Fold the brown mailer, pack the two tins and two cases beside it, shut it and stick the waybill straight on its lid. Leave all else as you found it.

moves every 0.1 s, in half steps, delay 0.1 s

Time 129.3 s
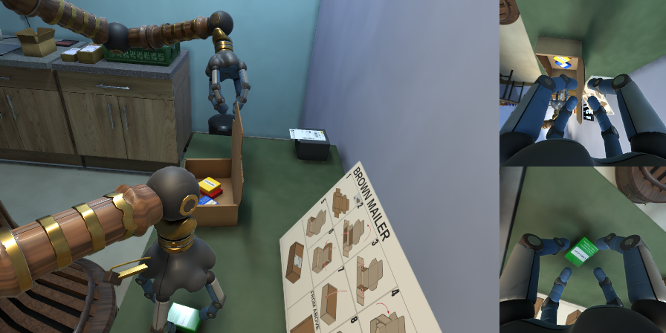C534 R473655354500600500526500596075t500453679i547500679m500547679r453500679e397568284 L488611501517574435555547569036t500528679i527500679m500472679r472500679e377582573

R498538499
R497522500
hold
R497498500
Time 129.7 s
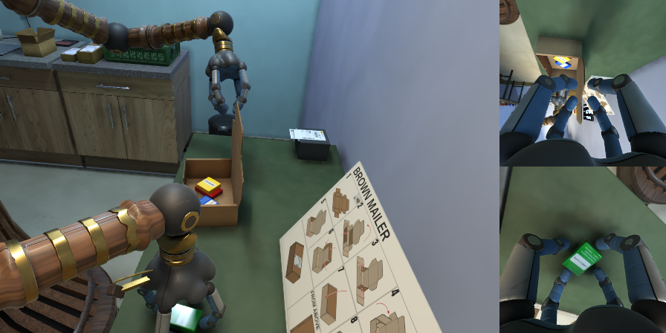C534 R473661354499600500526500597075t500453679i547500679m500547679r453500679e397570285 L488611501517574435555547569036t500528679i527500679m500472679r472500679e377582573

Rt500504500i496500500m500496500r503500500
Rt500506500i494500500m500494500r506500500
Rt500506500i494500500
Rt500506500i494500500m500494500r506500500
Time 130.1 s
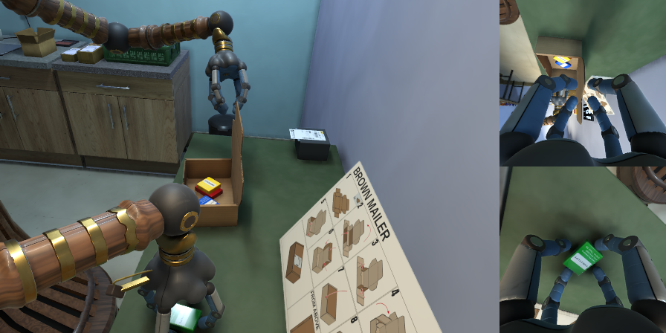C534 R473661354500600500526500597064t500458679i544500680m500542679r456500679e397570285 L488611501517574435555547569036t500528679i527500679m500472679r472500679e377582573

Rt500506499i499500499m500494499r500500499
Rt500506500m500494500r500500499
Rt500506500m500495500
Rt500505500m500495500
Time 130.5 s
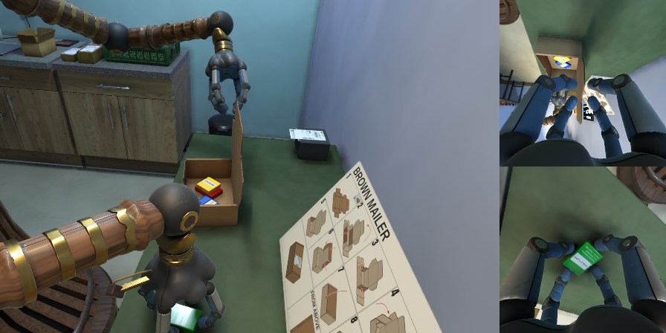C534 R473661354500600500526500597052t500465679i544500679m500537679r455500679e397570285 L488611501517574435555547569036t500528679i527500679m500472679r472500679e377582573

Rt500506500m500495500
Rt500506500m500495500
Rt500500499m500498500
Rt500504498i493500498m500494497r507500498
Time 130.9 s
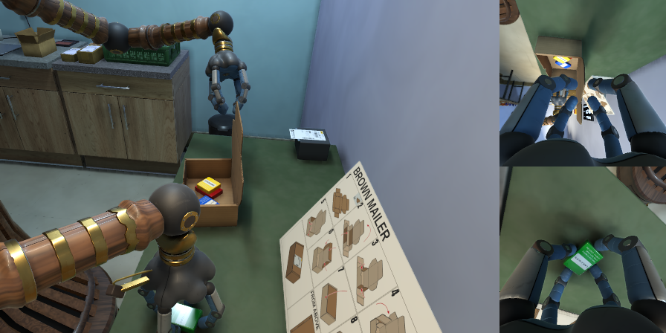C534 R473661354500600500526500597044t500470680i544500679m500533680r455500679e397570285 L488611501517574435555547569036t500528679i527500679m500472679r472500679e377582573

Rt500508496i488500496m500488494r513500496
Rt500511495i484500494m500484492r516500494
R497492500m500485493
R497456500r515500495
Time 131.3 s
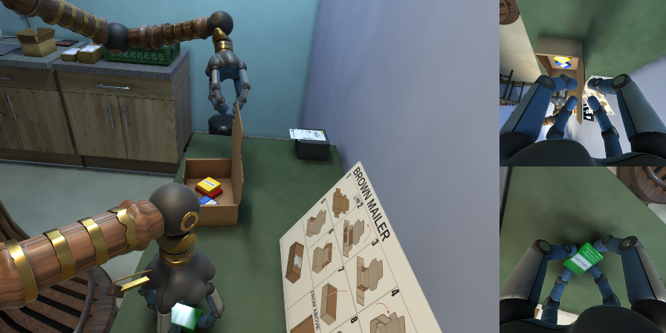C534 R473661354500600500526500597042t500470679i542500678m500531678r457500678e397570285 L488611501517574435555547569036t500528679i527500679m500472679r472500679e377582573

R499416502
R499398504
R498402512500502500500e519454493
R499428541500506500500e538468511
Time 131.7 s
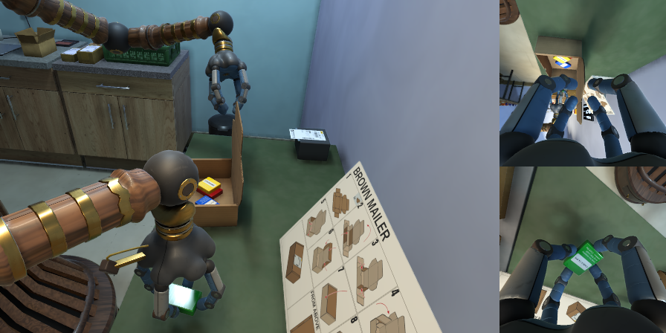C534 R473644354500600500526500597042t500470679i542500678m500531678r457500678e397564283 L488611501517574435555547569036t500528679i527500679m500472679r472500679e377582573

R502456575500510500500
R501482595499512502500
R502496601500512500500
R502500601500512500500e564516561
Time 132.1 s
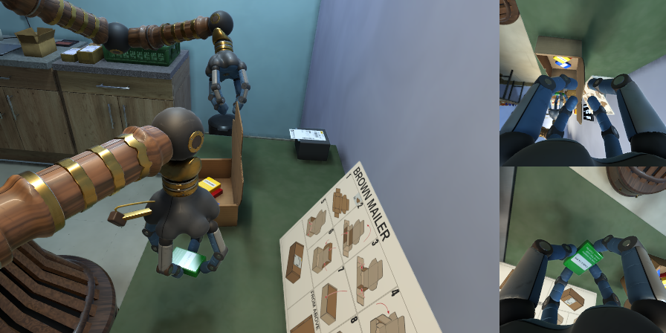C534 R474636373500600500535500594042t500470679i542500678m500531678r457500678e410562291 L488611501517574435555547569036t500528679i527500679m500472679r472500679e377582574

R501500602500514500500e563516565
R502500601500514500500e560516568
R502500601501512498500e556516570
R502500601501512498500e553516573
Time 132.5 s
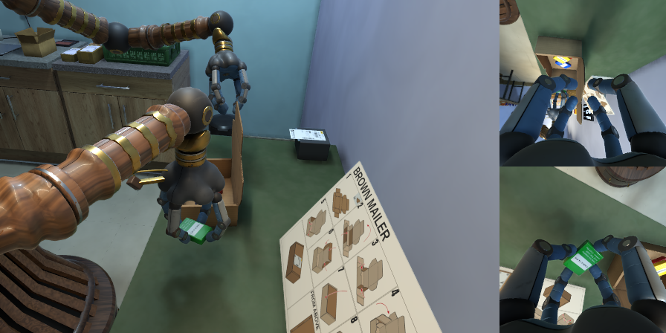C534 R474636393500600499543501590042t500470679i542500678m500531678r457500678e420565301 L488611501517574435555547569036t500528679i527500679m500472679r472500679e377582573

R500502599501514498500e551516576
R500500599501514498500e548512579
R500500599502512501500e546510582
R500500599502512501500e542510584
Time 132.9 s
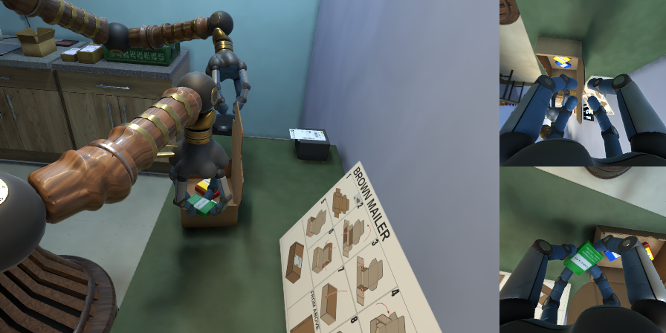C534 R475637415500600499552501585042t500470679i542500678m500531678r457500678e431567318 L488611501517574435555547569036t500528679i527500679m500472679r472500679e377582574

R502500598501514498500e538510586
R502500598501514498500e533508588
R501500592501512498500e529504584
R501500555
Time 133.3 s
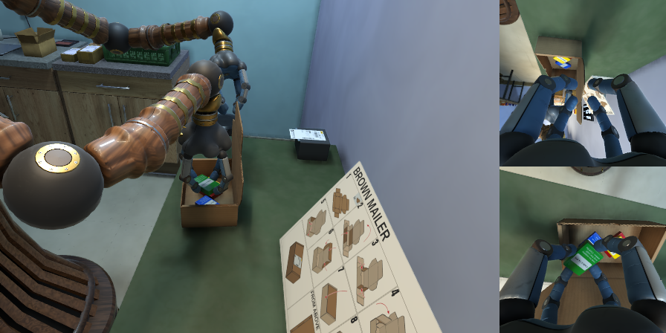C534 R475637437499600499561501579042t500470679i542500678m500531678r457500678e440569337 L488611501517574435555547569036t500528679i527500679m500472679r472500679e377582574

hold
R498498496
hold
hold
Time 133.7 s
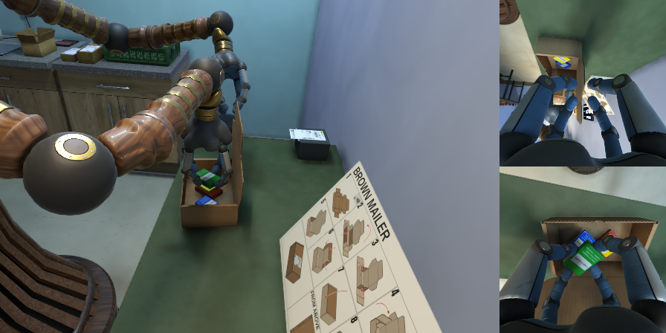C534 R475637442500600500562501578042t500470679i542500678m500531678r457500678e442569344 L488611501517574435555547569036t500528679i527500679m500472679r472500679e377582574

hold
R500498497
R501498496
hold
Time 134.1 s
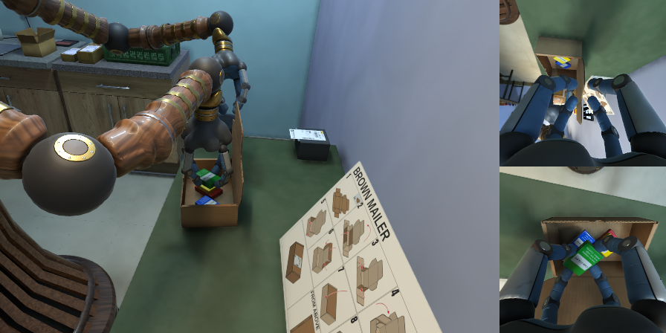C534 R476637442500600500562500579042t500470679i542500678m500531678r457500678e441569344 L488611501517574435555547569036t500528679i527500679m500472679r472500679e377582574

hold
hold
R501540498
R504578498
R501582498e487534513
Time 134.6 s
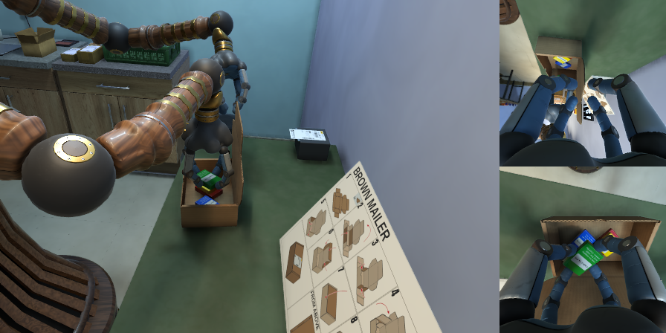C534 R476643442500600500562500578041t500470679i542500678m500531678r457500678e440573344 L488611501517574435555547569036t500528679i527500679m500472679r472500679e377582574

R501562498e491524508
R497544497e492520506
R497530497t500507497i489501497m500489496r511500497e495514506
R498514496t500502499i496500499m500496499r504500499
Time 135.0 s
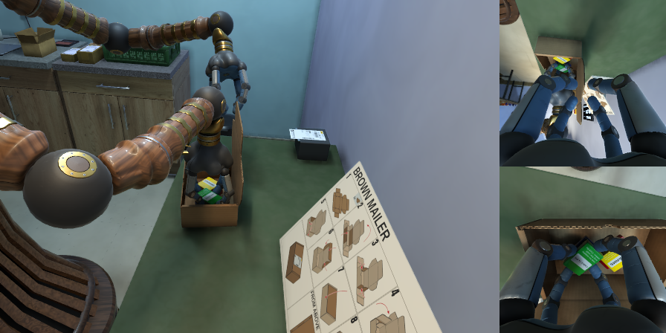C534 R477655442499600500562501578041t500470679i542500678m500531678r457500678e438577345 L488611501517574435555547569036t500528679i527500679m500472679r472500679e377582574

R497504497t500499500i501500500m500501500r499500500
Rt500499500i501500500m500501500r499500500
Rt500498500i502500500m500502500r498500500
Rt500498500i502500500m500502500r498500500
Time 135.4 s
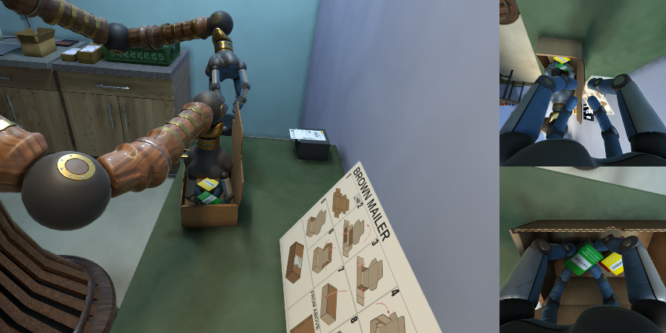C534 R477657442500600500562500578045t500469679i543500679m500533679r455500679e438578345 L488611501517574435555547569036t500528679i527500679m500472679r472500679e377582574

Rt500493500i506500500m500507500r495500500
Rt500487500i508500500m500511500r493500500
Ri505500500r495500500
Ri501500500r499500500
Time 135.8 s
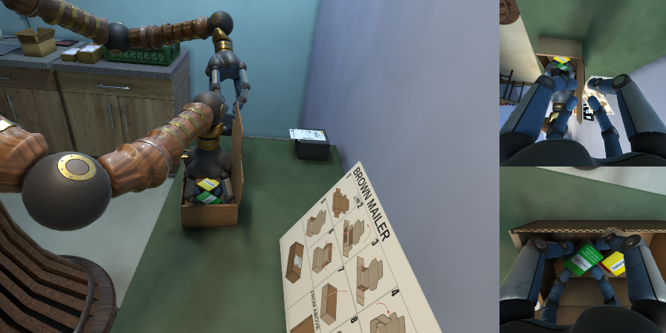C534 R477657442500600500562500578063t500458679i550500679m500541679r449500679e438578345 L488611501517574435555547569036t500528679i527500679m500472679r472500679e377582574

R498490499i498500500r502500500
R498452499i496500500m500501500r504500500
R497412497t500503500i498500500m500497500r503500500
R496398489501496498500t500509500i493500500m500491500r507500500e515456482
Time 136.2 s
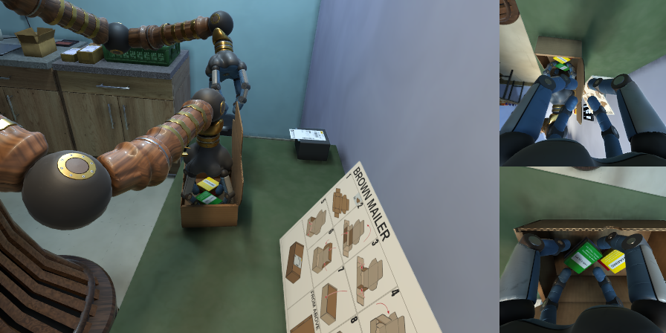C534 R477653442500600500562500579071t500454679i549500679m500545679r450500679e439576345 L488611501517574435555547569036t500528679i527500679m500472679r472500679e377582574

R496408476504490498500t500512500i489500500m500488500r511500500e510456469
R497440456508480499500t500512500i488500500m500487500r512500500
R500470438511470499500t500505500i488500500m500494500r512500500
R502484429513466497500t500505500i489500500m500494500r512500500
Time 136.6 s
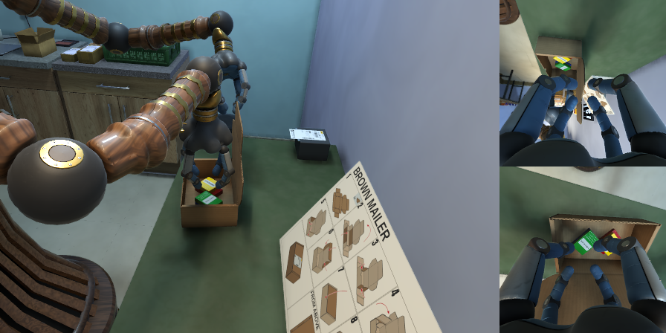C534 R476634436501600504553495585045t500468679i537500679m500532679r462500679e438568332 L488611501517574435555547568036t500528679i527500679m500472679r472500679e377582574

R501486428513466497500t500503499i497500499m500496498r503500499
R498486431513466497500t500507498i494500497m500490496r506500497e462494427
R500484432513466497500t500500499i499500500m500499500r501500500e463490432
R503484434513466497500t500502499i494500499m500496499r506500499
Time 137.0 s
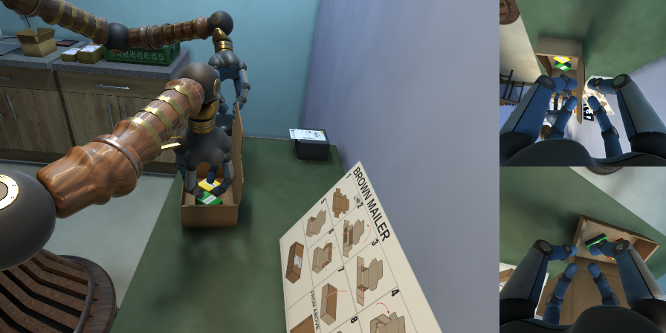C534 R477632422502599513531487594035t500472678i530500678m500527678r470500678e431568319 L488611501517574435555547569036t500528679i527500679m500472679r472500679e377582574

R506484437514466496500t500505498i490500497m500493497r510500497
R508480444515466494500t500508497i487500494m500488494r514500494
R511478452515466492500t500497501i503500501m500503501r498500501
R516476459516468490500t500495503i507500504m500509504r493500504
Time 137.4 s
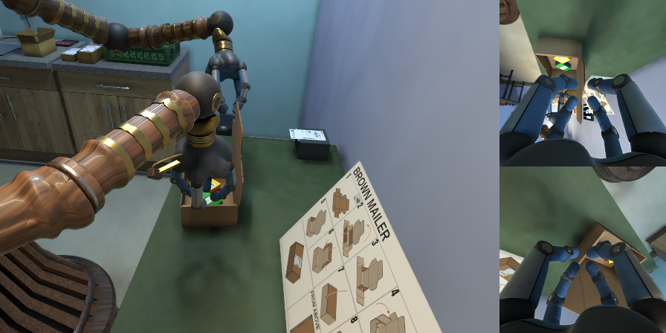C534 R478628409500597524505476597022t500478676i520500675m500519674r480500675e421568305 L488611501517574435555547569036t500528679i527500679m500472679r472500679e377582574

R519474464516470490500
R523472470517470488500r496500502
R525472474517472486500e480500481
R526470478518472484500
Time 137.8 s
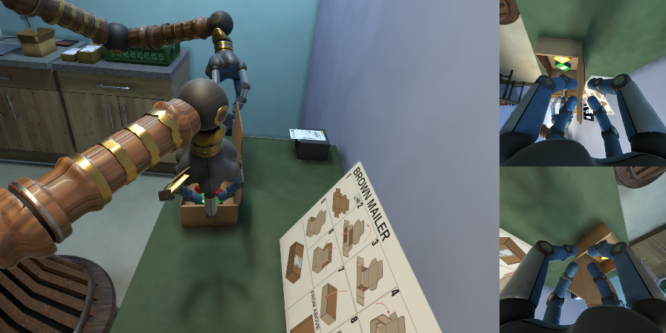C534 R483622402500593536480464591035t500472679i527500679m500527678r473500679e414568298 L488611501517574435555547569036t500528679i527500679m500472679r472500679e377582574

R528468479520472485500
R528470482520472485500
R528472485518472484500
R528476495520474483500
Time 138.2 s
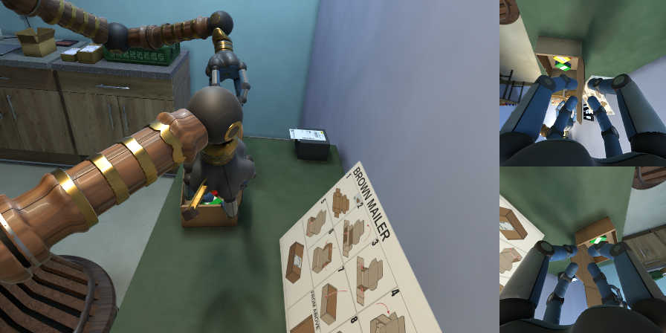C534 R490616398501587550457455578036t500472679i527500679m500528678r472500679e410570295 L488611501517574435555547569036t500528679i527500679m500472679r472500679e377582574

R528480507520476483500
R527488530519476480500
R524496546519480480500e514526530
R514498533513490487500
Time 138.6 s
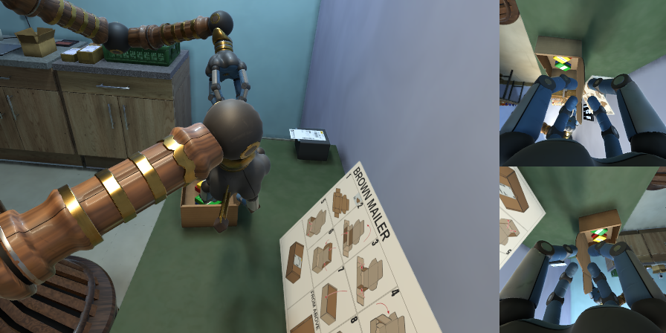C534 R497611401501577564434452558036t500472679i527500679m500528678r472500679e411576299 L488611501517574435555547569036t500528679i527500679m500472679r472500679e377582574

R504498511504498495500
hold
hold
hold
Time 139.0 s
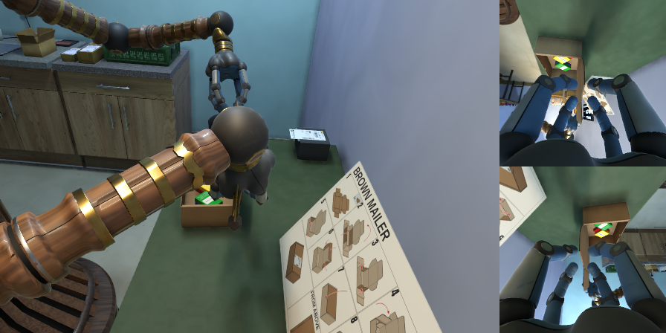C534 R498611404502574567431452555036t500472679i527500679m500528678r472500679e411576300 L488611501517574435555547569036t500528679i527500679m500472679r472500679e377582574

hold
hold
R496498502
hold
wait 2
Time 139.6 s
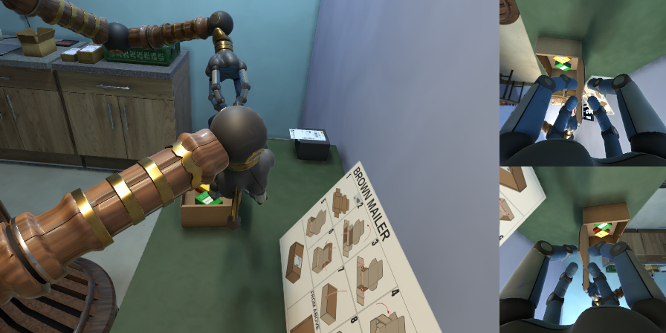C534 R498611405502574567431453555036t500472679i527500679m500528678r472500679e411576300 L488611501517574435555547569036t500528679i527500679m500472679r472500679e377582574

R500498500 L500498500 B499500500
R506498499 L506498499 B497501500
R513498497 L513498497 B493502500
R515498497 L515498497 B490502500
R517496498 L518498497 B488503500
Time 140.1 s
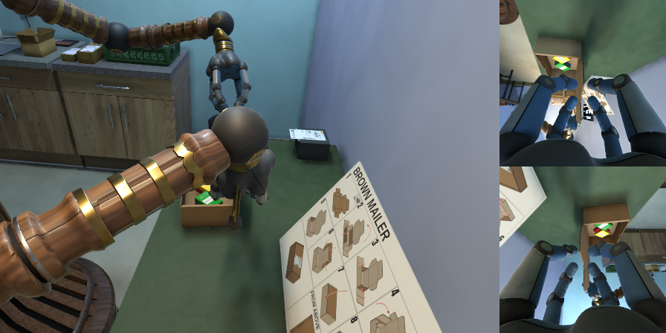C534 R499611404502574567431452555036t500472679i527500679m500528678r472500679e411576301 L488611501517574435555547569036t500528679i527500679m500472679r472500679e377582573

R520496498 L521496497 B488503500
R523500498 L521498497 B488503500
R520500498 L520500498500500500500 B490503500
R514500499 L514500499 B492502500
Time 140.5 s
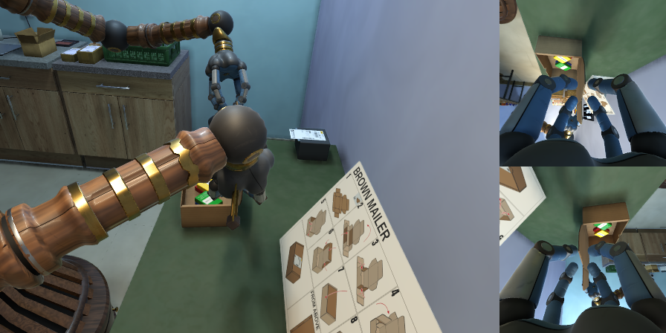C534 R498611404502574567431452555036t500472679i527500679m500528678r472500679e408575304 L488611501517574435555547568036t500528679i527500679m500472679r472500679e376580572

R508498499 L508498499 B495501500
hold
hold
hold
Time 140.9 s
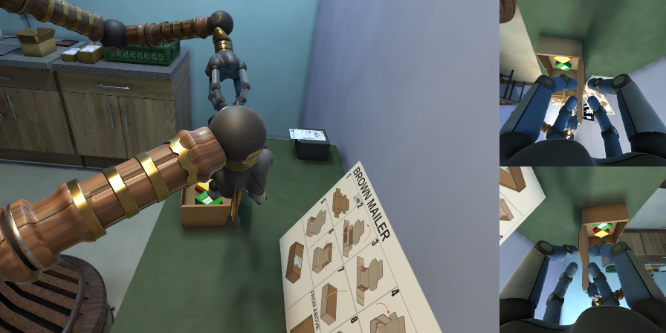C534 R498611405502574567431452555036t500472679i527500679m500528678r472500679e407574305 L488611501517574435556547568036t500528679i527500679m500472679r472500679e376579571

hold
hold
R497512513 L497512487
R497528526500500497500 L500528472501498498500
